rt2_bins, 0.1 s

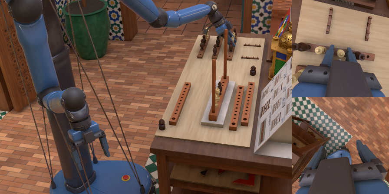R 416 -358 968, 27 -11 -96, -39 -92 0, 94. L 421 754 895, 51 16 -85, 30 -95 0, 38. Base. Camera 1208 -1061 1890, -51 66 -55, 82 56 -8

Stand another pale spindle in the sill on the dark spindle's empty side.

0 128 128 128 128 128 128 0 128 128 128 128 128 128 255 128 128 128
